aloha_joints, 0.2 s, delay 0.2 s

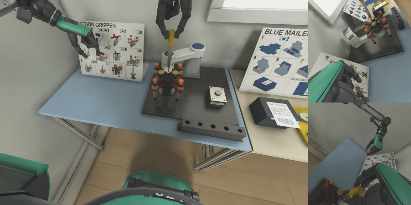R joints 102 20 -65 76 106 -84 -31, 512 39 327, 1 1 -100, 0 100 1, 12, tips 15 32 124, 24 60 125, 5 58 125, -10 43 55, -22 42 51. L joints 106 69 -90 75 122 -77 -59, 542 379 216, 0 0 -100, -45 89 0, 21, tips 15 -22 124, 15 -72 126, 6 -43 74, -10 -40 66, -22 -39 60. Torso joints 226. Base. Head 11 45. Camera 141 16 476, 58 14 -80, 19 -98 -3
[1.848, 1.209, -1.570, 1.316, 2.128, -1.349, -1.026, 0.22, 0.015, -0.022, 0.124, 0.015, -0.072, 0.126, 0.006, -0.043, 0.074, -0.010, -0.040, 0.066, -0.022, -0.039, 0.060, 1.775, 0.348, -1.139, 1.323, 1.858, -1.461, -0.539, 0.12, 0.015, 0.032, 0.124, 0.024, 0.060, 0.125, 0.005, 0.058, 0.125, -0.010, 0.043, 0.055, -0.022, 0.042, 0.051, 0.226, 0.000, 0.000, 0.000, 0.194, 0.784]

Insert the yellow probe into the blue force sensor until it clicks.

[1.848, 1.209, -1.569, 1.316, 2.128, -1.349, -1.025, 0.22, 0.015, -0.022, 0.124, 0.015, -0.072, 0.126, 0.006, -0.044, 0.074, -0.010, -0.040, 0.066, -0.021, -0.039, 0.060, 1.732, 0.362, -1.148, 1.355, 1.844, -1.441, -0.536, 0.00, 0.016, 0.047, 0.120, 0.022, 0.051, 0.122, 0.005, 0.052, 0.122, -0.010, 0.043, 0.056, -0.022, 0.042, 0.051, 0.226, 0.000, 0.000, 0.000, 0.194, 0.784]
